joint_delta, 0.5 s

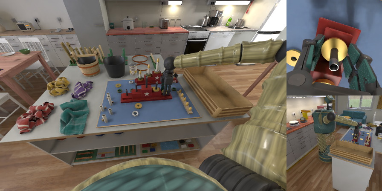R joints 137 60 31 114 -76 -68 -36, 651 -405 64, 1 0 -100, -97 24 -1, 52. Torso joints 558. Base. Head -20 43. Camera 128 -30 592, 69 -25 -68, -34 -94 0

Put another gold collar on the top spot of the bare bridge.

R505500500500503496494518 B500500500
